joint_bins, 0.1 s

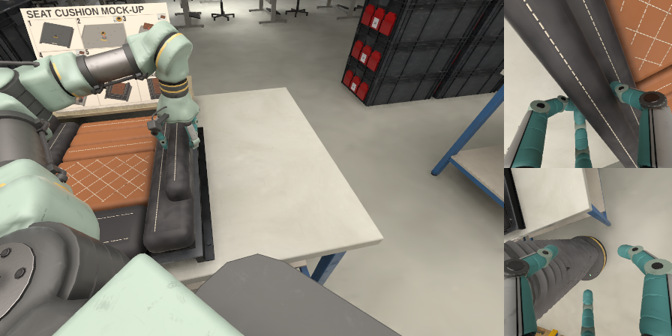R joints 92 66 -69 116 -96 106 -69, 402 -241 216, 0 47 -88, 0 -88 -47, 100, tips 0 -58 147, 50 29 147, -50 29 147. L joints 101 79 -92 112 -132 128 123, 379 460 127, -5 7 -100, -71 70 8, 41, tips 0 44 147, 7 -20 140, -7 -20 140. Torso joints 262. Base. Head 34 46. Camera 91 47 519, 58 39 -72, 56 -83 0

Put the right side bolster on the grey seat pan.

128 128 128 128 128 128 128 179 128 128 128 128 128 128 128 128 128 124 128 128 129 129 123 132 46 128 128 128 128 128 128 128 128 128 128 128 128 128 128 128
